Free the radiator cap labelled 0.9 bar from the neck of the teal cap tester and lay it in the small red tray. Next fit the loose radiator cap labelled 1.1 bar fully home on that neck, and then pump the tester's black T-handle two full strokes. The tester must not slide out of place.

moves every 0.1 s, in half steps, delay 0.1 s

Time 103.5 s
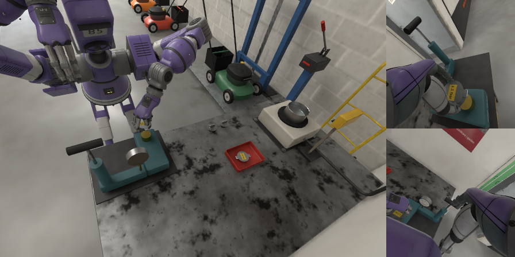C549 R423577368497600506545506411096t515488623i521606624m504606625r487607622e354569364 L464647377500600500550500587048t515485624i524421626m506423625r490457556e515582460

L500502500
L500514500
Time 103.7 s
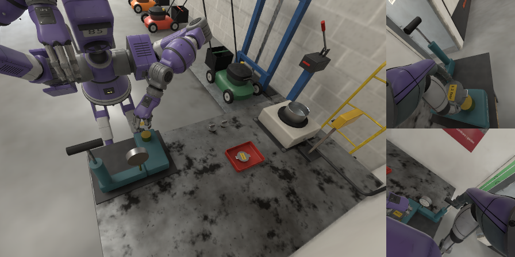C549 R423577368497600506545506411096t515488623i521606624m504606625r487607622e354569364 L464647377500600500550500587048t515485625i523421625m506423625r490457556e515582460

L502528501
L502542501
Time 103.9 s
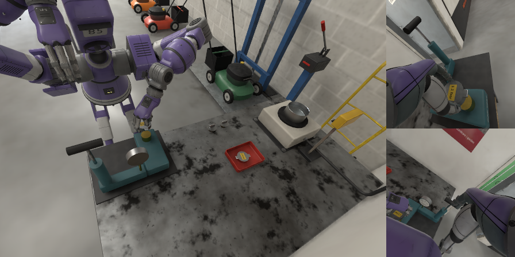C549 R423577368498600506545506411096t515488623i521606624m504606625r487607622e354569364 L464649377500600500550500587048t515485625i523421625m506423625r490456556e515583459

L502548501
L502546501
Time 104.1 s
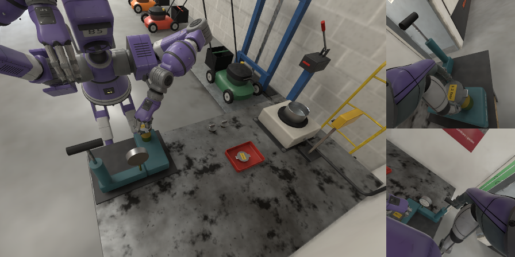C549 R423577368498600506545506411096t515488623i521606624m504606625r487607622e354569364 L464654378500600500550500587048t515485625i523421625m506423625r490456556e515584457

L500538500
L500526500
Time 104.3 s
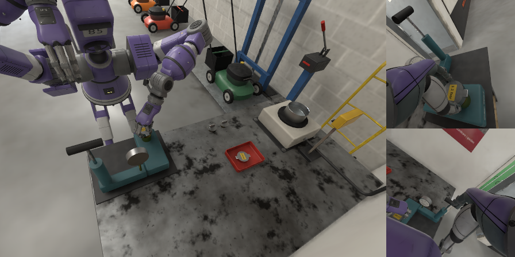C549 R423577368498600506545506411096t515488623i521606624m504606625r487607622e354569364 L464658378500600500550500587048t515485625i523421625m506423625r490456556e515584456

L500518500
L500512500
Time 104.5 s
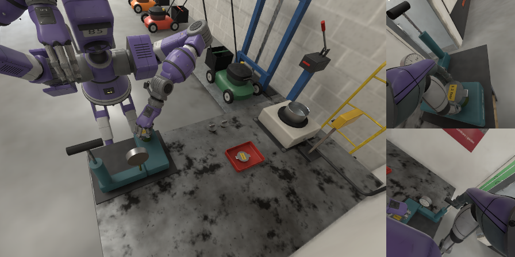C549 R423577368498600506545506411096t515488623i521606624m504606625r487607622e354569364 L464662378500600500550500587048t515485625i523421625m506423625r490456556e515584455

L500510500
hold
